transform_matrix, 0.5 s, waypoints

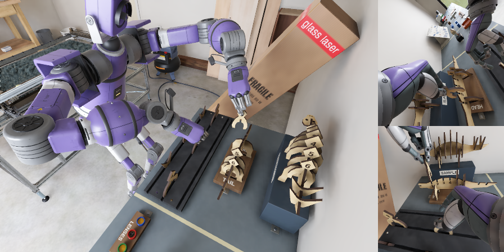R 514 -39 107, -8 63 -77, 99 -5 -14, 14, tips 15 26 124, 15 67 125, 6 43 75, -10 40 66. L 637 25 215, 38 4 -92, -34 94 -10, 0, tips 15 -38 125, 16 -55 126, 6 -43 68, -10 -41 61. Base. Camera 759 -493 640, -39 60 -70, 85 52 -2
right matrix: 0.127 0.989 -0.079 0.514 0.772 -0.048 0.634 -0.039 0.623 -0.142 -0.769 0.107; gripper: 0.014; thumb: 0.015 0.026 0.124; index: 0.015 0.067 0.125; middle: 0.006 0.043 0.075; ring: -0.010 0.040 0.066
left matrix: -0.862 -0.338 0.379 0.637 -0.350 0.936 0.039 0.025 -0.368 -0.099 -0.924 0.215; gripper: 0.000; thumb: 0.015 -0.038 0.125; index: 0.016 -0.055 0.126; middle: 0.006 -0.043 0.068; ring: -0.010 -0.041 0.061
base: 0.000 0.000 0.000

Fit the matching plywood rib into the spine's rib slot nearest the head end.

right matrix: 0.128 0.989 -0.080 0.514 0.772 -0.048 0.634 -0.039 0.623 -0.143 -0.769 0.106; middle: 0.006 0.043 0.074; ring: -0.010 0.040 0.065
left matrix: -0.916 -0.125 0.382 0.668 -0.153 0.987 -0.043 0.043 -0.372 -0.098 -0.923 0.160; thumb: 0.016 -0.046 0.123; index: 0.018 -0.047 0.124
